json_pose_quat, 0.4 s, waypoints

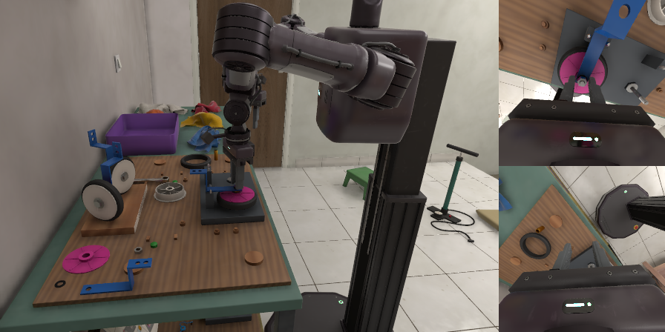R 335 -261 184, 0 0 -100, -89 45 0, 41. L 366 52 105, 0 0 -100, 39 -92 0, 26. Base. Camera 343 912 531, -1 -92 -40, -100 0 2
{"right": {"position": [0.335, -0.261, 0.184], "rotation": [0.000, -0.525, 0.851, 0.001], "gripper": 0.041}, "left": {"position": [0.366, 0.052, 0.105], "rotation": [0.001, -0.980, -0.200, 0.000], "gripper": 0.026}, "base": [0.000, 0.000, 0.000]}

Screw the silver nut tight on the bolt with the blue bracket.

{"left": {"position": [0.366, 0.051, 0.106], "rotation": [0.001, -0.801, -0.598, 0.001]}}
